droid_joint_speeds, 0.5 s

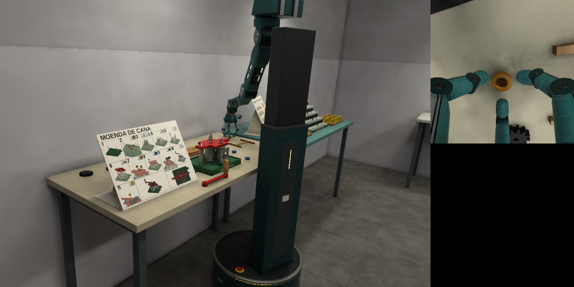R joints 16 23 50 -11 -34 -163, 534 -144 32, 0 0 -100, -90 44 0, 44, tips 0 -30 153, 26 15 153, -26 15 153. Torso joints 839. Base. Camera -1232 1175 576, 80 -54 -27, -55 -83 4

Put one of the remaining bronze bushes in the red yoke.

[0.00, 0.05, -0.15, -0.04, 0.10, 0.04, 0.70, 0.000, 0.000, 0.000, 0.000, 0.000, 0.000, 0.000, 0.000, 0.000, 0.000, 0.000, 0.000, 0.000]
